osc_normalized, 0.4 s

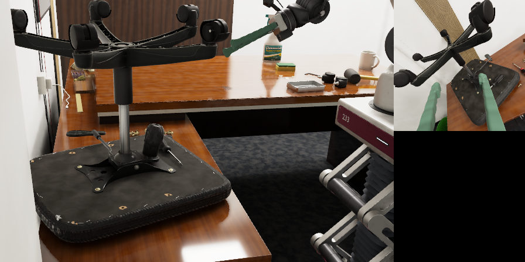R 461 -189 1068, 91 7 -41, -11 -91 -39, 96. Camera 825 930 1292, -22 -90 -37, -97 23 3

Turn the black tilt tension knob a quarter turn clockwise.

[0.056, 0.165, -0.396, 0.024, 0.298, 0.283, -1.00]
